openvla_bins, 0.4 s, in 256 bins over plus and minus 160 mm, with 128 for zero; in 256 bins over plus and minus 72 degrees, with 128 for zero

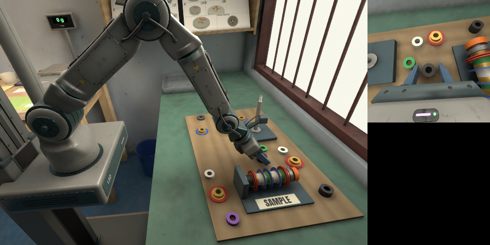R 284 120 689, 70 58 43, 7 54 -84, 50. Base. Camera 521, -7 -84 -54

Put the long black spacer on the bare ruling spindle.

128 129 129 128 128 128 117 128 128 128
